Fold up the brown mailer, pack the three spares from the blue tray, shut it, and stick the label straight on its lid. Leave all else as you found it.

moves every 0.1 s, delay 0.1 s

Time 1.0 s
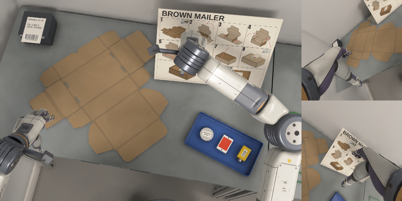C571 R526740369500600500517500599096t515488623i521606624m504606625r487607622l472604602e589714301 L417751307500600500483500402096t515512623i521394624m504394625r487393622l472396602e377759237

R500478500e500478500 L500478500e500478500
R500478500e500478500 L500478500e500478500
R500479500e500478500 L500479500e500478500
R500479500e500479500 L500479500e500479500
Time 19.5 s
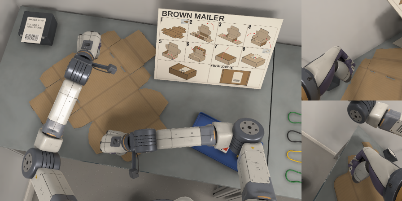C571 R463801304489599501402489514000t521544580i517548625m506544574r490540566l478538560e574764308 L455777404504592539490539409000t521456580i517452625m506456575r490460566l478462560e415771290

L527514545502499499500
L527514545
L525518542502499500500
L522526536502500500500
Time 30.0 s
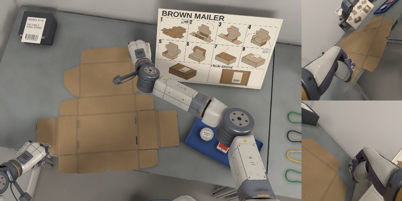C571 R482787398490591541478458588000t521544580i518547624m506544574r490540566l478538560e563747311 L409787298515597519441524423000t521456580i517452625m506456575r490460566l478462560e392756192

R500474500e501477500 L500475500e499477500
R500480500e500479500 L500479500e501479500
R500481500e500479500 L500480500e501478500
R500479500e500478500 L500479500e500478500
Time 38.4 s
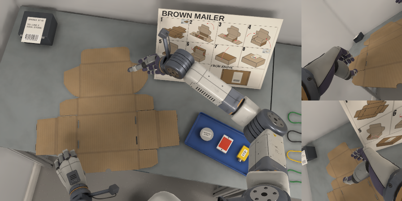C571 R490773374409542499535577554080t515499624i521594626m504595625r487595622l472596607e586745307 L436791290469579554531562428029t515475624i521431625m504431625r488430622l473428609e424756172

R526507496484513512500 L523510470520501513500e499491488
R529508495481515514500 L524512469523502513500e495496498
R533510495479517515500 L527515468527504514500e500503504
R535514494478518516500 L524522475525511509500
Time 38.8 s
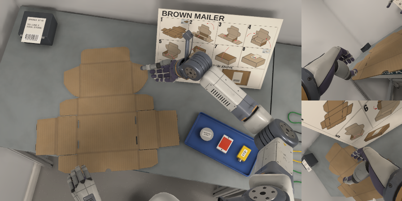C571 R500775373404527509528592528080t515499624i521594626m504595625r487595622l472596607e594748299 L444794280460555573518583448029t515475624i521431625m504431625r488430622l473428609e424754169

R533519494479517516500 L515530488519519503500
R520534495484512512500 L505537498513524499500
R504547498492505506500 L500539503510525497500
R495540499 L499528504506518497500
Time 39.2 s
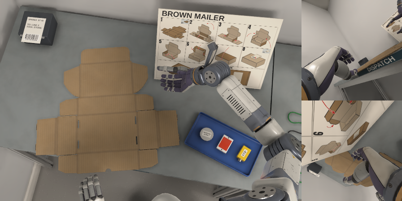C571 R508790372403513520514599503080t515499624i521594626m504595625r487595622l472596607e597752291 L450808278487535593504594466029t515475624i521431625m504431625r488430622l473428609e418757180

R497519500
R500503500
hold
hold
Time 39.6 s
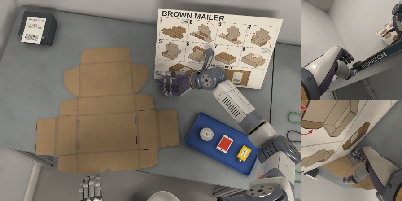C571 R508792371403513520514599504080t515499624i521594626m504595625r487595622l472596607e595754291 L451809278491534594504594466029t515475624i521431625m504431625r488430622l473428609e416758183

L498501510
L498502521
L498502527
L499502524
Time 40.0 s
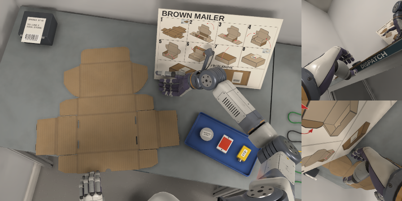C571 R508792372403514520515599504080t515499624i521594626m504595625r487595622l472596607e595754291 L450810285491534594504594466029t515475624i521431625m504431625r488430622l473428609e417760186

L499501515
L500500506
hold
hold
hold
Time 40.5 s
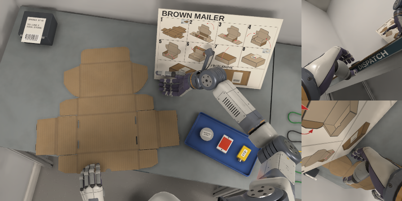C571 R508792372403514520515599504080t515499624i521594626m504595625r487595622l472596607e595754291 L450810289491534594504594466029t515475624i521431625m504431625r488430622l473428609e417761189

Lt500497500i500504500m500505500r500505500l500505500
hold
Lt500497500i500504500m500505500r500505500l500505500
Lt500497500i500504500m500505500r500505500l500505500
Lt500497500i500504500m500505500r500505500l500505500
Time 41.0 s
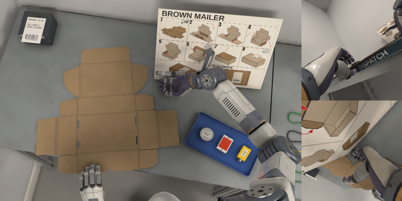C571 R508792372403514520515599504080t515499624i521594626m504595625r487595622l472596607e595754291 L450810289491534594504594466020t515472624i521436625m504437625r488436622l472434609e417761189

Lt500497500i500505500m500505500r500506500l500505500
Lt500497500i500505500m500505500r500506500l500505500
Lt499497500i500505500m500505500r500506500l500505500
Lt499497500i500505500m500505500r500506500l500505500
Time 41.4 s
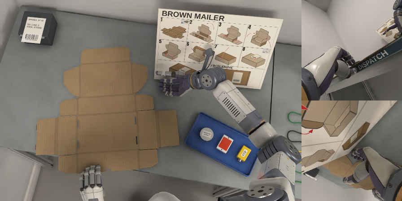C571 R508792372403514520515599504080t515499624i521594626m504595625r487595622l472596607e595754291 L450810288491534594504594466010t515468624i521442625m504444625r488444622l472441609e417761189

Lt500496500i500505500m500505500r500505500l500505500
Lt500496500i500505500m500504500l500505500
Lt500496501i500505500m500500499
Lt500496500m500500499
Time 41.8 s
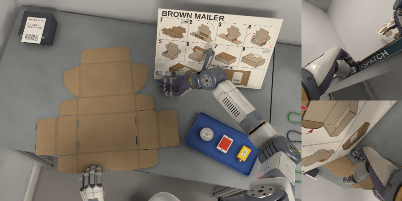C571 R508792372403514520515599504080t515499624i521594626m504595625r487595622l472596607e595754291 L450810288491534594504594466003t515464625i521447626m504447626r488448622l472447609e417761189

Lt501488496i500506497m500505498r500503499l500504500
Lt503475489i499513494m501509497r500505498
Lt505466482i498519490m501511495r501506497
Lr501506497
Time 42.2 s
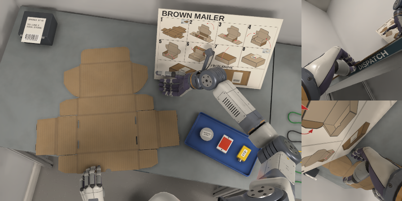C571 R508792372403514520515599504080t515499624i521594626m504595625r487595622l472596607e595754291 L450810289491534594504594466000t515462624i521448625m505448625r487449622l472451609e417761189

Li498519491m500512495
Lr501505498
L500501500t504467482m501512494
hold
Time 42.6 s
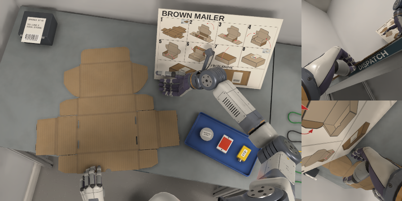C571 R508792372403514520515599504080t515499624i521594626m504595625r487595622l472596607e595754291 L450810289491533594503594467000t515462624i521449625m502448626r488450622l472451609e417761189

L499501500
L499498500499500496500
L498494500500500492500
L498492500500500489500
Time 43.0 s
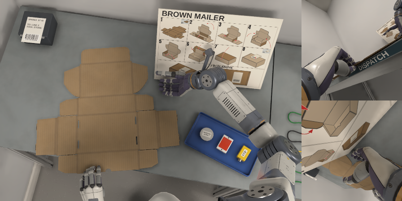C571 R508792372403514520515599504080t515499624i521594626m504595625r487595622l472596607e595754291 L450809289492534594507594467000t515462624i521450625m502448626r488449622l472451609e417761188

L498491500500500489500
L499491500500500489500
L499491500500500490500
L499495500500500493500
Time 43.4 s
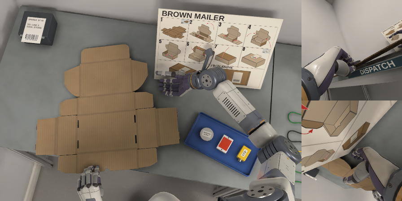C571 R508792372403514520515599504080t515499624i521594626m504595625r487595622l472596607e595754291 L449805288497534594521592467000t515462624i520450625m502448625r488449622l472451609e416760187

hold
L500500500i499516492m503512493
hold
Ll501502499
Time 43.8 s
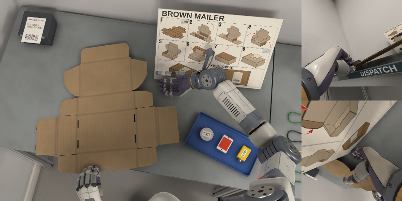C571 R508792372403514520515599504080t515499624i521594626m504595625r487595622l472596607e595754291 L449805288497534594522592468000t515463624i520450625m508449625r488449622l472451609e415759187

Lm497510495
hold
R491501500500497500500
R475502501500493500500
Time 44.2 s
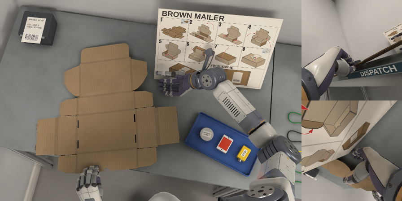C571 R506792371403514518515599504080t515499624i521594626m504595625r487595622l472596607e594754291 L449804288497534594522592467000t514463624i520450625m507449625r488449622l472452609e415759187

R462502501500489499500
R459501501500489499500
R463501500500490499500 Lt506465482m498511494l501500500
R465500499500490499500
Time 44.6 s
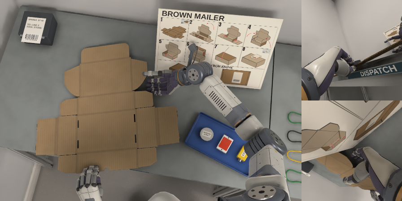C571 R490793371401515503515599506080t515499624i521594626m504595625r487595622l472596607e582754298 L449805288497534594522592467000t514463624i520451625m502449625r488449622l472452609e415759187

R465499499500490499500
R464499499500490499500
R471500499500492499500 L500502500499500501500t507465482i499515493l499500500
R484500499 L501506500499500504500l500501500
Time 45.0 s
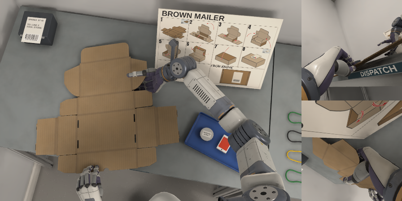C571 R479793370402516492515599508080t515499624i521594626m504595625r487595622l472596607e570752304 L449805289497534594521592468000t514463624i521450625m501449625r488450622l473452609e415759187

L502509500499500508500
L503510500499500509500
L502508500499500507500
Rl501499500 Lt504465482i495516492r500502499
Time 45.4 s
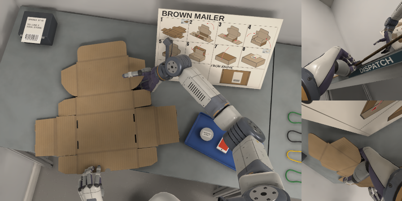C571 R478793370402516491515599508080t515499624i521594626m504595625r487595622l472596607e569752305 L450808288493533594511594468000t516463624i524450625m501449625r488451621l473453609e417761188

L500503500499500501500
Rl501499501
Rl500501500 Lm504513493
Rl499500500
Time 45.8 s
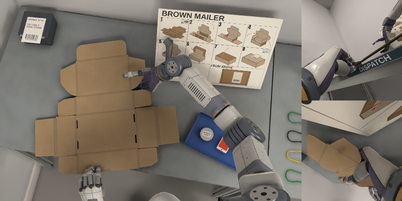C571 R478793370402516491515599508080t515499624i521594626m504595625r487595622l473595607e569752304 L450808288492533594509594468000t516463624i521449625m501449625r487451621l473453609e417761189

R500500500500500500500 Lt502473488i498513494m503511494
Lt501490497i499505498m501503498r500501500
Rl500498501 Lt500501500i501499500m500499500r500499500l500499500
Rl501498501 Lt501503500i501497500m500497500r500497500l500497500
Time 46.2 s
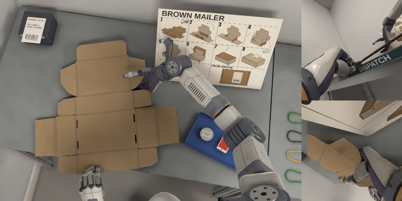C571 R478793370402516491515599508080t515499624i521594626m504595625r487595622l472595607e569752304 L450808288493534594510594467002t515465625i521448625m501448625r487450621l473452609e417761189

L499500501t501504499i501494500m499495500r500497499l499495500
Rl500501499 Lt500507500i500489500m499488501r500492500l499487501
Lt499505500i500490500m501491500r500494500l499487501
Rl499503499 Lt499501500i500495500r500495500l500491500
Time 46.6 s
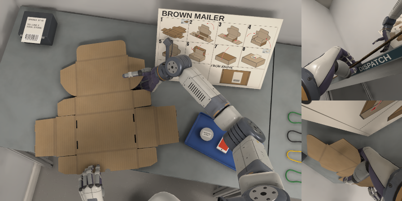C571 R478793370402516491515599508080t515499624i521594626m504595625r487595622l473592608e569752304 L450808289493534594510594467018t516471624i521438625m501438625r487443621l472441610e417761188

Rl499503499 Lm502499500r500494501l501495499
Rl499504498 Lt500498500i500501500m502500500
L500500498e502500496
L501499491500500502500r500499500
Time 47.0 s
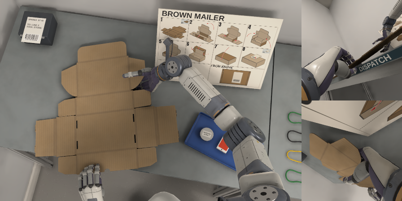C571 R478793370402516491515599508080t515499624i521594626m504595625r487595622l473594607e569752304 L449808288493534594510594467017t515469624i521437625m503437625r487438622l473436609e417761188

Rl499503498 L502499483499500504500
Rl499504498 L502499478499500505500
L502499479500500505500
Rl499503499 L502499487
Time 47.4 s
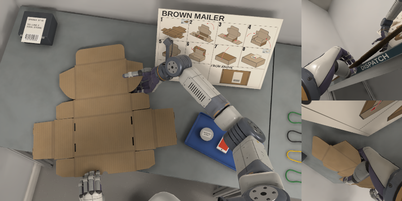C571 R478793370402516491515599508080t515499624i521595626m504595625r487595622l473594607e570752304 L450808280490534594504594466016t515469624i521438625m504437625r487437622l473436609e416758183

Rl500502499 L501500495
hold
hold
L500500500
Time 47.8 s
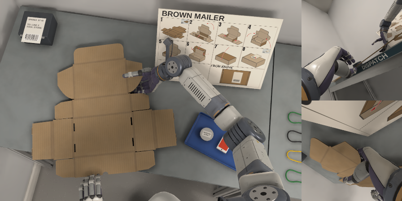C571 R478793370402516491515599508080t515499624i521595626m504595625r487595622l473596606e570752304 L450808280490534594504594466016t515469624i521438625m504437625r487437622l473436609e416758183

Rl500499501
Ri500499500 L498489501496499500500t500496500i500505500m500505500r500505500l500504500
Rl499500500 L494469502489498499500
L494460513486499498500t500496500i500505500m500505500r500506500l500504500
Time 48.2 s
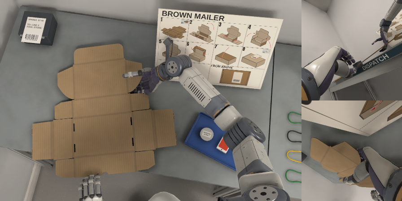C571 R478793370402516491515599508080t515499624i521594625m504595625r487595622l472595607e570752304 L449803280489540591504592460010t515466624i521441625m504441625r487441622l472439609e413755180

Rl500501500 L499469530488500498500t500496500i500505500m500505500r500506500l500504500
Ri500501500 L504483547492500499500t500496500i500505500m500505500r500506500l500504500
L507491554494500499500t500496500i500505500m500505500r500505500l500504500e516520518
L507495554494500499500t499496500i500504500m500504500l500504500e520523522
